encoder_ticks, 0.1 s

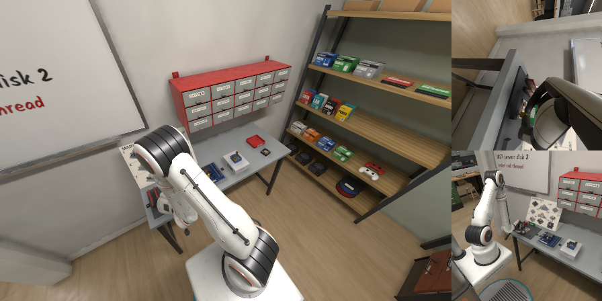R joints -23 42 139 28 -71 -44, 560 143 38, 67 -38 -63, 49 87 -1, 0, tips 25 51 155, 26 79 157, 9 64 89, -14 60 80, -31 60 72. Torso joints 578. Base. Camera 11 115 880, 61 -38 -70, -52 -85 0
1784,2531,3626,2365,1241,1542,0,25,51,155,26,79,157,9,64,89,-14,60,80,-31,60,72,578,0,0,2048

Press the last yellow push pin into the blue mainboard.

1785,2538,3624,2366,1236,1544,0,25,57,153,27,74,155,9,64,89,-14,60,80,-31,60,72,578,0,0,2048
